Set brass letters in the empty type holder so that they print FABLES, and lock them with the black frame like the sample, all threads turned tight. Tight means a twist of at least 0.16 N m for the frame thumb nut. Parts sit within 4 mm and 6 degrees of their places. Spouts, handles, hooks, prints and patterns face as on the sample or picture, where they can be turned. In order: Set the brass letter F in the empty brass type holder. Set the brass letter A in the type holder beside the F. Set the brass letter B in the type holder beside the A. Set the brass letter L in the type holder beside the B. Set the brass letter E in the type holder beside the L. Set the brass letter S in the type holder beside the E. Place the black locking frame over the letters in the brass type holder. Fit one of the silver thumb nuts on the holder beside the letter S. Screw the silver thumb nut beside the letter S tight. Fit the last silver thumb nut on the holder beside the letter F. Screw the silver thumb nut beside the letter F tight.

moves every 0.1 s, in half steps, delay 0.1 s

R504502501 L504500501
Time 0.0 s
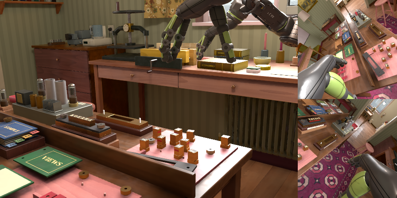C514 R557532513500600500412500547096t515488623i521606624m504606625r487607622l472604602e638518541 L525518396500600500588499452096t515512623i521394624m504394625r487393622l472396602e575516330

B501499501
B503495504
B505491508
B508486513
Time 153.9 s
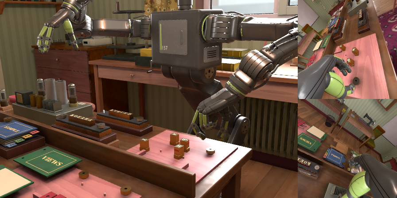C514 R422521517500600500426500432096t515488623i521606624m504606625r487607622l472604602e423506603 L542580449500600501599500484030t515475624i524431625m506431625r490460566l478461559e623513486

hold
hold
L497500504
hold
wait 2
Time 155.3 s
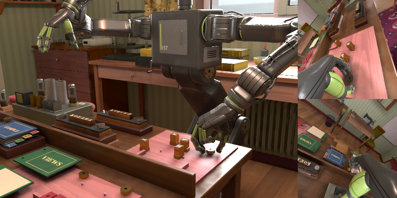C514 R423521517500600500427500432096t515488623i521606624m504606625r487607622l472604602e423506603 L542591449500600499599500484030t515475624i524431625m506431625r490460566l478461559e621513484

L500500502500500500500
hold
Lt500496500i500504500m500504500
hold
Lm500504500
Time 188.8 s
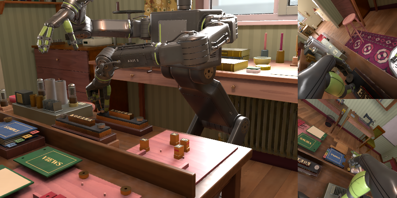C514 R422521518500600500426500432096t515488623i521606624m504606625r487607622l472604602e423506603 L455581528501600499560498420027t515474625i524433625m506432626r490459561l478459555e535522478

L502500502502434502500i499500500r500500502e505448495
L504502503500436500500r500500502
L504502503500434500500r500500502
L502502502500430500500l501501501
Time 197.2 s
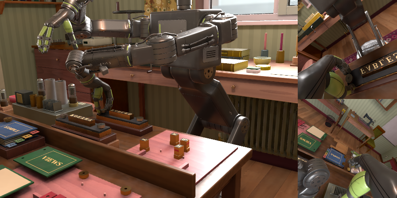C514 R422521518500600500427500432096t515488623i521606624m504606625r487607622l472604602e424507603 L454582528501600499465499406030t515475624i524431625m507430625r490460566l479461559e517526493

L504502501500418500500m500501500e565502443
L502502500500428502500
L502500500500442502500t500499500i500499500
L502500500502460500500t500494499i500501500m499503499r500500499l500500499e526488478
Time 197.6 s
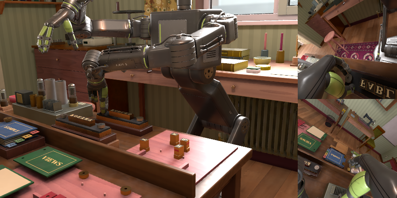C514 R422521518500600500426500432096t515488623i521606624m504606625r487607622l472604602e423506603 L454582528501600499522499402030t515475624i524431625m507431625r490460566l479461559e529526483

Lt501489498i499504500m499505499r500500497l500500497
L502502500t500501500i500501500m500499500r500500501l500500501
Li500499501m500498501
Lt499507502l500500502
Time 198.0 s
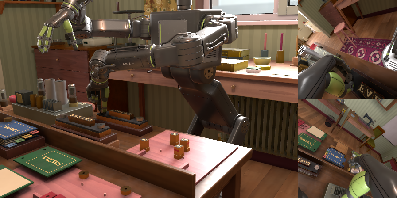C514 R422521518500600500426500432096t515488623i521606624m504606625r487607622l472604602e423507603 L455582528501600500534500406024t515471624i523433625m506433625r490460565l479461559e530525481

Lt500503500
Lt500501500
hold
L502504502
hold
Li500499500
hold
Lt500495500i500505500m500505500
L502502500
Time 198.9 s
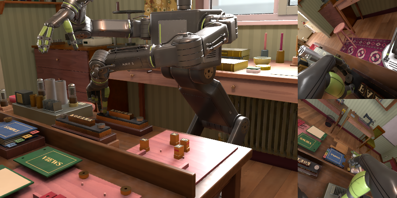C514 R422521518500600500426500432096t515488623i521606624m504606625r487607622l472604602e423507603 L454582529501600500533500406028t515475624i523432626m506432626r490460566l478461560e530525481

Lt500495500i500506500m500505500
L500502500t500496500i500506500m500505500
Lt500501500i500501500m500506500
Lt501491498i499505498m500504498r500500499l500500499
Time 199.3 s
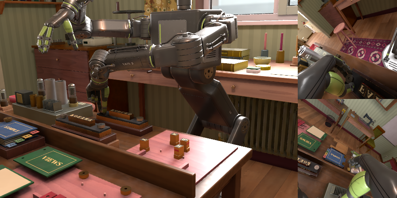C514 R422521518500600500426500432096t515488623i521606624m504606625r487607622l472604602e423507603 L454582529501600500533500406020t515472625i524437626m506437626r490460566l478461560e530525482

Lt502480493i498509496m500507495r500500497l501500497
Lt503472489i498513495m500511494
Lt502474490r500500497l501499497
Li498514495r500500497l501500497
Lm499512495l500500498
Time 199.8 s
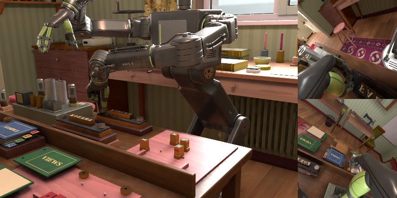C514 R422521518500600500426500432096t515488623i521606624m504606625r487607622l472604602e423507603 L454582529501600500533500406016t516469624i524437625m507438625r490460563l479461557e530525482

Lr500500497l500500498
L502502500500506500500
L502502500500516500500r500500497l500499498
L500502500500536500500
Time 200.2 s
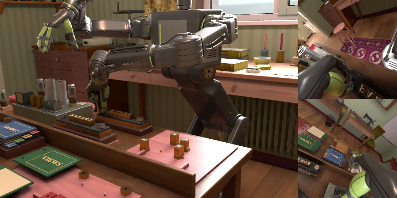C514 R422521518500600500426500432096t515488623i521606624m504606625r487607622l472604602e423507603 L454582529501600500530500405016t516469624i524437625m506438625r491460560l479460554e529526482

L500502500498558500500
L500502500498578500500r499499498l500499498
L500502502500590500500e426490568
L500502502500580500500
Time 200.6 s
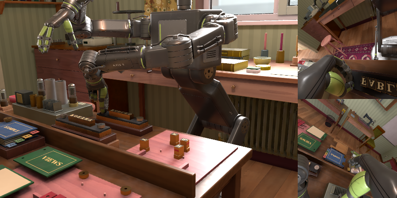C514 R422521518500600500426500432096t515488623i521606624m504606625r487607622l472604602e423507603 L454582529501600499493499400016t516469624i524437625m506438625r490460558l479459552e521527489

L502502500500560500500t500476491i498515495m500511495r500498499
L502502500500534500500
hold
hold
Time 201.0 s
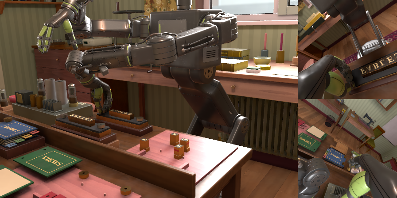C514 R422521518500600500426500432096t515488623i521606624m504606625r487607622l472604602e423506603 L454582529501600500450501413016t517469624i524437625m506439625r490458556l478459551e511525500

hold
L502502500498508500500
L502502500500518500500
L502502500500538502500t498475490
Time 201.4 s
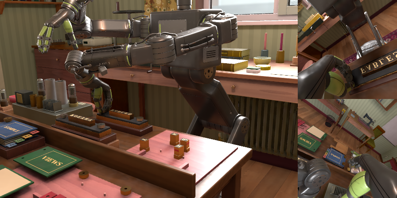C514 R422521518500600500426500432096t515488623i521606624m504606625r487607622l472604602e423506603 L454582529501600500447500415016t517469624i524437625m506439625r490458556l478459551e509525502

L502502500500556502500
L502502500500566500500
L502502498498562500500
L503502496498540500500
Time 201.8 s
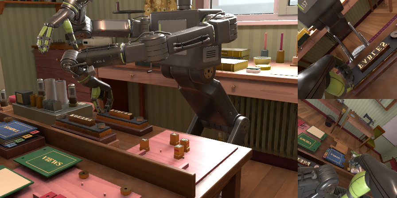C514 R422521518500600500426500432096t515488623i521606624m504606625r487607622l472604602e423506603 L454582529501600500418501443015t516468624i524436626m506440624r490458556l478459551e503524512

Lt499477491m499508496
hold
hold
Lt499482494i498513496m500506497
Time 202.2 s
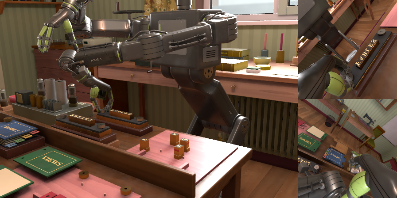C514 R422521518500600500426500432096t515488623i521606624m504606625r487607622l472604602e424506603 L454582529501600500412501453015t516468623i524435626m505440624r490458556l478459551e502524514

Lt500494498i499505499m500502499
Lt500501500i500499500m500499500
Lt500503500i500497500m500497500
Lt500505500i500495500m500495500
L504502499t499506500m501493500r500500503l500500503
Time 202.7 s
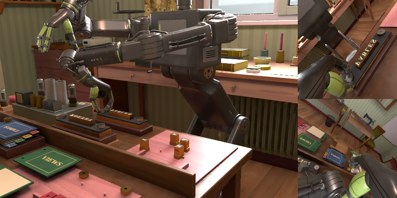C514 R422521518500600500426500432096t515488623i521606624m504606625r487607622l472604602e424506603 L454582529501600499412501453022t516471624i524432626m505436625r490458556l478459551e502524514

Lt499504500m501493500r500501504l500501503
Lt499502501i500498500m501496501r500502507l501502506
Lm501499501r500501504l500501504
Li500499499r500500504l500500503
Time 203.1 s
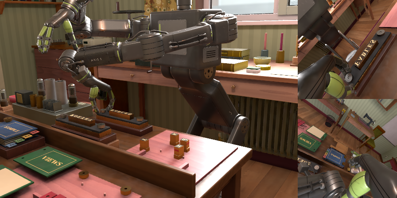C514 R422521518500600500427500432096t515488623i521606624m504606625r487607622l472604602e423506603 L454582529501600499412500453031t515475624i524430626m506430625r490459562l479460556e502523514

Lm500501500r500500502l500500502
Li500502500r500500502
Lm500501500r500500502
Ll500500501
L504502501500490500500r500501501e503492494
